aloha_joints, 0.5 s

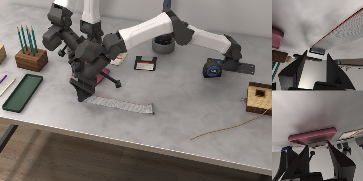R joints -19 -12 143 57 43 -101, 245 -264 826, 15 73 -67, -98 21 1, 59. L joints 56 62 41 36 79 -12, 400 -235 820, 21 -64 -74, 95 31 0, 62. Camera 1401 242 1808, -72 -19 -67, -25 97 0
[0.969, 1.085, 0.713, 0.624, 1.383, -0.214, 0.82, -0.340, -0.208, 2.504, 1.002, 0.745, -1.765, 0.78]

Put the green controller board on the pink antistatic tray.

[0.969, 0.768, 0.975, 0.656, 1.383, -0.214, 0.82, -0.343, -0.186, 2.530, 0.956, 0.744, -1.777, 0.72]
